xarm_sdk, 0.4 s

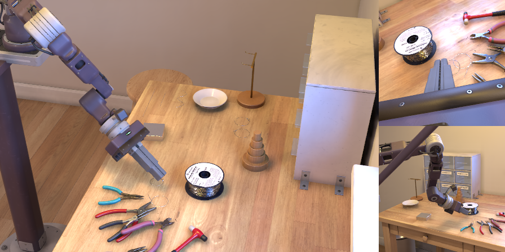R 582 -269 45, 77 -28 -57, -34 -94 -1, 1. Camera 922 -1357 1006, -19 79 -58, 97 23 0
arm.set_servo_cartesian([582.4, -269.2, 44.5, -179.4, -55.1, -20.4])
arm.set_gripper_position(5)

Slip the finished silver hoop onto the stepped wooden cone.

arm.set_servo_cartesian([604.1, -253.5, 96.2, -176.0, -55.1, -22.3])
arm.set_gripper_position(4)
